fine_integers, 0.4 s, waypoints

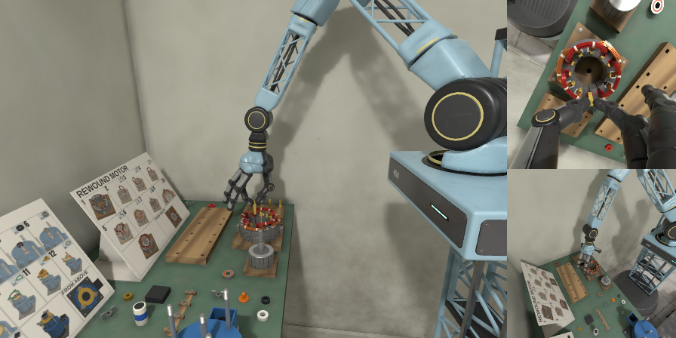R 541 -305 884, 9 4 -100, 90 43 9, 2, tips 0 -14 175, 30 95 176, 0 12 177, -30 94 176. Base. Camera 438 639 1292, 10 -95 -30, -99 -10 -4
54146,-30480,88407,16398,26132,1192,210,0,-1379,17514,3034,9494,17649,0,1161,17724,-3035,9433,17587,0,0,0

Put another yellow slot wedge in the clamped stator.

54160,-30531,88250,16431,26154,1207,25,0,-111,16944,3034,9498,17645,0,-653,16827,-3034,9444,17577,15,-2,1
